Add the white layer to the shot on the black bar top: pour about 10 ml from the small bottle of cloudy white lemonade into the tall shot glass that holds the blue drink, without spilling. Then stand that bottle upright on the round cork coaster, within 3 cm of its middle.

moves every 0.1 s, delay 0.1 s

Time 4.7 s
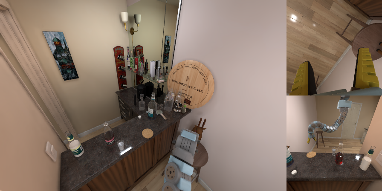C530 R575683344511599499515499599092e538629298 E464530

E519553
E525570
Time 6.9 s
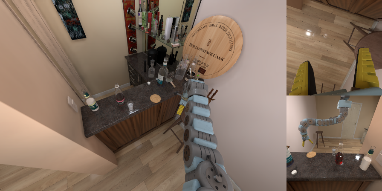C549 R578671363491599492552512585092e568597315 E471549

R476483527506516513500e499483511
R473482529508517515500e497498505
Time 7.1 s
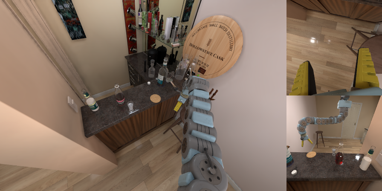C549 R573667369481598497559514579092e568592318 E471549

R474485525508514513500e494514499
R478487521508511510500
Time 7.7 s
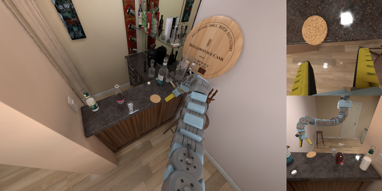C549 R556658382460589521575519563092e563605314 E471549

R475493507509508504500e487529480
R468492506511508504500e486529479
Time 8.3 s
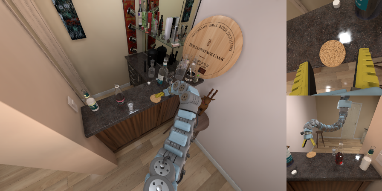C549 R536651386461577550586510551092e554623299 E471549

R442486501513507501500
R440485502513506500500
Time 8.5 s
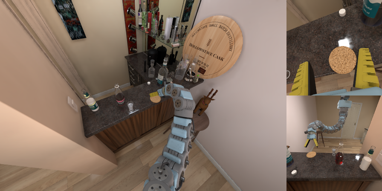C549 R524648386464572559588506546092e548627295 E471549

R439486498511503500500
R438488492509501500500
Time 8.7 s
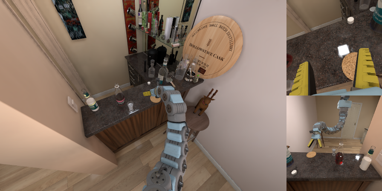C549 R510644386467567567590501543092e541629294 E471549

R441492483506499499500
R443494473505497499500
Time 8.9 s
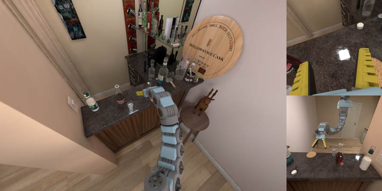C549 R497642384468563571591498542092e535631292 E471549

R448499466504496500500
R450501461503496501500e486511482
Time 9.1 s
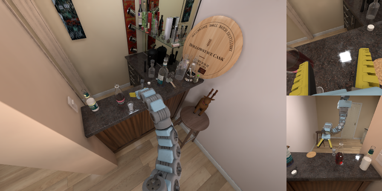C549 R485641377467561572590496544092e531633288 E471549

R451501461503496501500e485509483
R450504463502495501500e483506486
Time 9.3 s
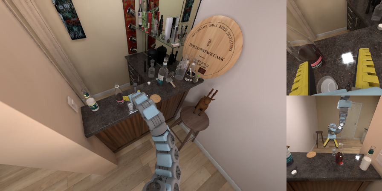C549 R474641368465559573589495546092e527635285 E471549

R447502468501495502500e477505491
R444502471501495502500e470506494
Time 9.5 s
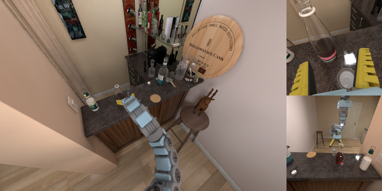C549 R462641361462557573587495549092e522636282 E471549

R442501474501494502500
R441499478500494502500
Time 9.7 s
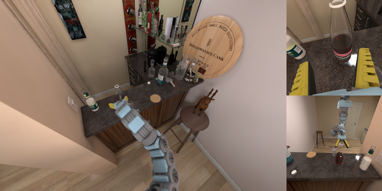C549 R449641354459556572585495552092e514637281 E471549

R439498483499494502500
R439498488500493502500
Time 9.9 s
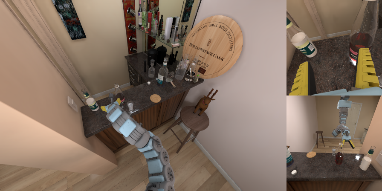C549 R436641350455555570583497556092e504637282 E471549

R444500495500493502500
R453504502500494502500
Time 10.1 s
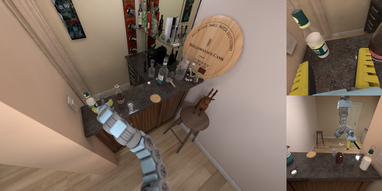C549 R423641348450554568580498560092e495637282 E471549

R466507508500496502500
R479506509501497502500
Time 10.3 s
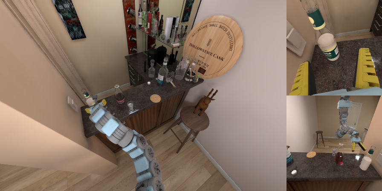C549 R413642349447554565577499564092e488638283 E471549

R490505506
R497501502
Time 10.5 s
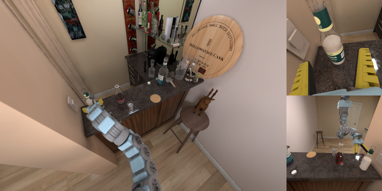C549 R409644351445554564576500565092e486638283 E471549

R500500501
hold
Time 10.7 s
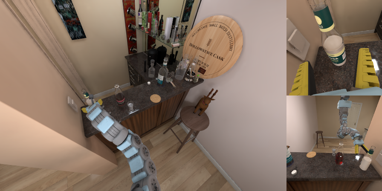C549 R408644351445553564576500565092e486638283 E471549

R501500501500500500486
R498501504
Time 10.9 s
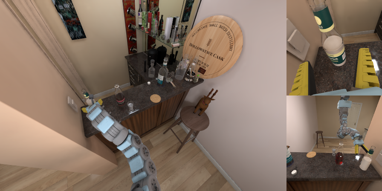C549 R409644351445553564576500565092e486639283 E471549

R494504508
R490509514
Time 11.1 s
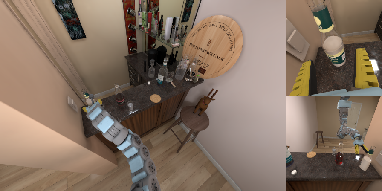C549 R408644352445553564576500565078e484638284 E471549

R487514520
R484516521
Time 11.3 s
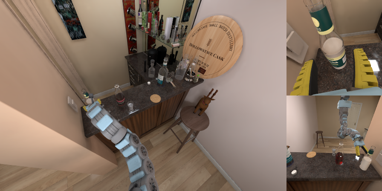C549 R405647356445553564576500565078e481639285 E471549

R484515518
R488512514
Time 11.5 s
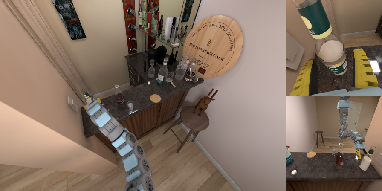C549 R401650361445554564576500565078e476639285 E471549

R492508510
R496506506
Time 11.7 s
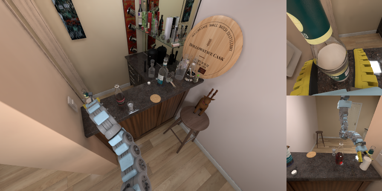C549 R399652364445553564576500565078e473639286 E471549

hold
hold
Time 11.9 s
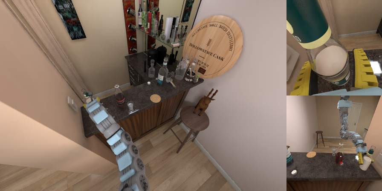C549 R398653365445553564576500565078e472639286 E471549

R500501500500500500460
R500501500500500500460
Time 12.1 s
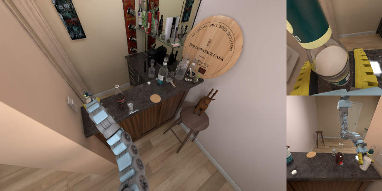C549 R398653365445553564576500565078e472639286 E471549

R500500500500500500460
R501500500500500500460
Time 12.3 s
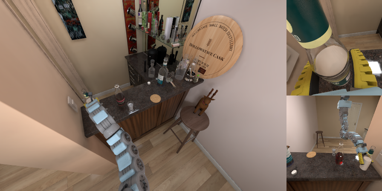C549 R398654365445553564576500565058e472639286 E471549

R501500500500500500490
R500496500500500500490
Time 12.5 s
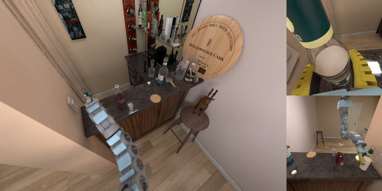C549 R398654365445553564576500565058e472639286 E471549

R500491500500500500490
R500482500
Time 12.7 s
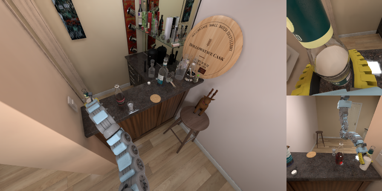C549 R398653364445553564576500565058e472639286 E471549

R500476501
R499475501
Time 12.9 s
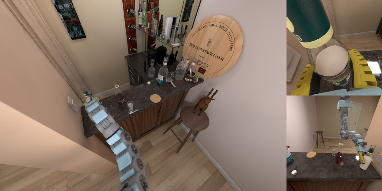C549 R398649364445553564576500565058e472636287 E471549

R499479501
R499488500
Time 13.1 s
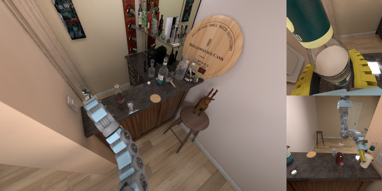C549 R398644364445553564576500565058e472634288 E471549

hold
R500498500
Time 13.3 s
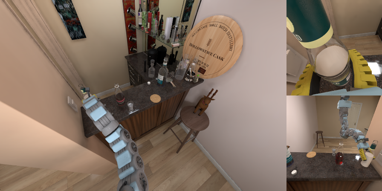C549 R398642364445553564576500565058e472633288 E471549

hold
hold
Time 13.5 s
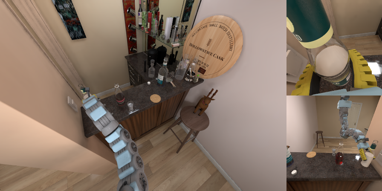C549 R398642364445553564576500565058e472633288 E471549

hold
hold
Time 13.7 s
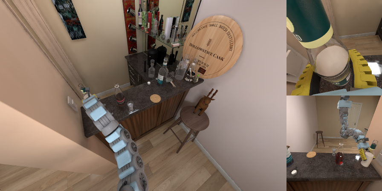C549 R398642364445553564576500565058e472633288 E471549

R499499501
hold
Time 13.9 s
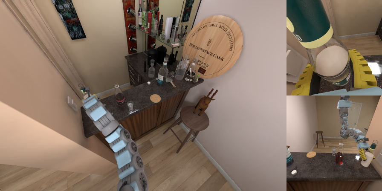C549 R398642364445553564576500565058e472633288 E471549

hold
hold
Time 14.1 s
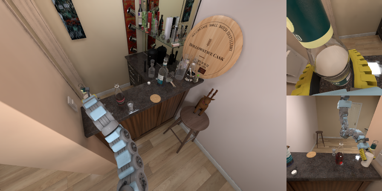C549 R398642365445553564576500565058e471633288 E471549

R503494503
R506488507499499499500
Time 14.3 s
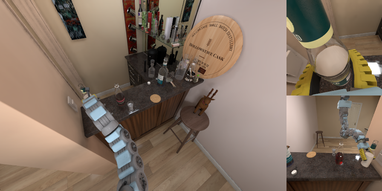C549 R398642365445553564576500565058e472633288 E471549

R509482511499498498500
R512478514499497498500
